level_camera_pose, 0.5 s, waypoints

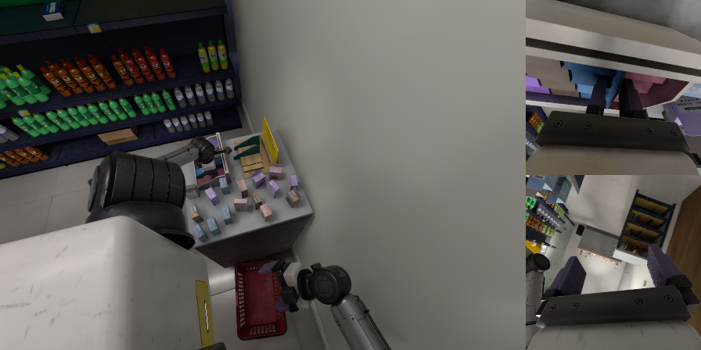R 29 652 17, -74 68 -1, 41 44 -80, 94. L -241 834 504, 0 100 0, 28 0 -96, 22. Base. Head 74 60. Camera 893, 0 87 50, 100 0 0
R507663254426568499541544420094 L440708376500600500528500404022 B500500500 E500500

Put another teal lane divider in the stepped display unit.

L441694377500600500528500404022
